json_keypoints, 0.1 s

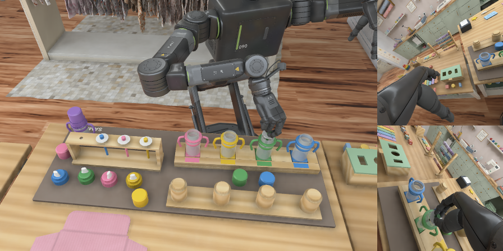R 475 -111 163, 0 0 -100, 97 24 0, 5, tips 16 36 124, 24 55 125, 7 56 125, -11 43 56, -22 42 51. L 375 245 351, 0 0 -100, -100 0 0, 96, tips 15 12 123, 21 -106 124, 4 -106 125, -13 -107 122, -28 -104 102. Base. Camera 1028 -556 855, -67 20 -71, 30 95 -1
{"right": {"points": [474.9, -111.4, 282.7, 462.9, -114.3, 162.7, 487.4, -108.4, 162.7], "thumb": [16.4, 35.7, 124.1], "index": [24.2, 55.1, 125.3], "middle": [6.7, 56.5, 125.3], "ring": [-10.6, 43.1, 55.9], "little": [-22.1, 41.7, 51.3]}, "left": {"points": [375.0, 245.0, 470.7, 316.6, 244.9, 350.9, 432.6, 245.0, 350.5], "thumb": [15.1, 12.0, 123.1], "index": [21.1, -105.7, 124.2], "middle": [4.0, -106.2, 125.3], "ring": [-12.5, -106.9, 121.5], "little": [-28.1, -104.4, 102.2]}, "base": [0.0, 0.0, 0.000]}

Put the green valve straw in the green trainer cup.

{"right": {"points": [473.7, -111.2, 277.7, 464.2, -113.5, 157.7, 483.6, -108.8, 157.7], "thumb": [16.9, 46.4, 120.4], "index": [23.0, 50.3, 123.6], "middle": [6.2, 50.5, 122.6], "ring": [-10.8, 43.3, 55.5], "little": [-21.7, 41.7, 51.3]}, "left": {"points": [374.9, 244.6, 470.8, 316.5, 244.6, 351.0, 432.5, 244.7, 350.6]}}
